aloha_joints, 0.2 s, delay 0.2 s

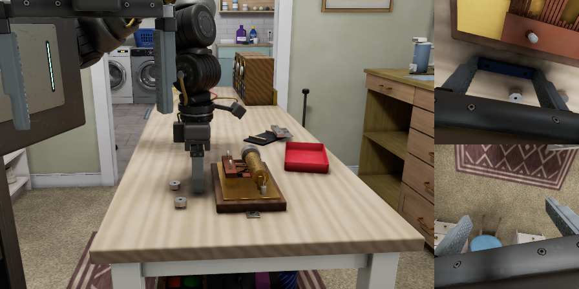R joints 146 28 -134 101 -70 45 -164, 500 -291 240, 0 0 -100, 71 71 0, 110. L joints 120 9 -126 118 -50 13 36, 441 98 15, 0 0 -100, 37 -93 0, 81. Torso joints 634. Camera 700 -572 307, -29 91 -30, 95 31 0
[2.093, 0.151, -2.196, 2.054, -0.870, 0.235, 0.633, 0.73, 2.553, 0.489, -2.344, 1.757, -1.221, 0.778, -2.861, 1.00, 0.634]

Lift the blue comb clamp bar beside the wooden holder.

[2.092, 0.151, -2.196, 2.056, -0.869, 0.232, 0.634, 1.00, 2.554, 0.489, -2.344, 1.757, -1.221, 0.779, -2.861, 1.00, 0.634]
